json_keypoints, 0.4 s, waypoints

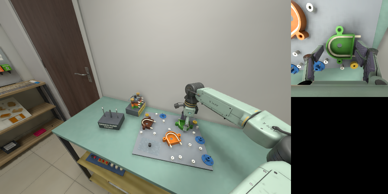R 755 -33 841, 0 0 -100, 100 10 0, 86. Base. Camera 239 34 1314, 79 32 -52, 37 -93 0
{"arm": {"points": [755.4, -33.2, 960.5, 702.6, -38.2, 840.6, 808.0, -27.9, 840.5]}, "base": [0.0, 0.0, 0.000]}

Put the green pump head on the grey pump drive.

{"arm": {"points": [755.7, -33.3, 953.6, 712.5, -37.5, 833.6, 799.0, -28.9, 833.6]}}
